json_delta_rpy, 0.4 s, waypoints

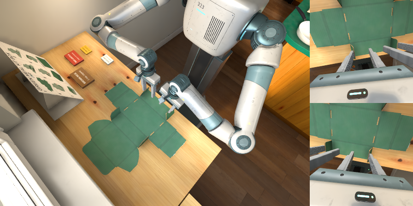R 406 -67 84, 0 12 -99, 0 -99 -12, 59. L 406 64 84, 0 -12 -99, 0 -99 12, 59. Base. Camera 832 271 983, -39 -26 -88, -68 73 9

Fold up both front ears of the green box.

{"right": {"position": {"x": 0.5, "y": 15.3, "z": -50.9}, "rotation": {"roll": 17.4, "pitch": 0.2, "yaw": 0.1}, "grip": 0.18}, "left": {"position": {"x": 0.8, "y": -14.6, "z": -51.4}, "rotation": {"roll": -17.7, "pitch": 0.2, "yaw": -0.5}, "grip": 0.24}}
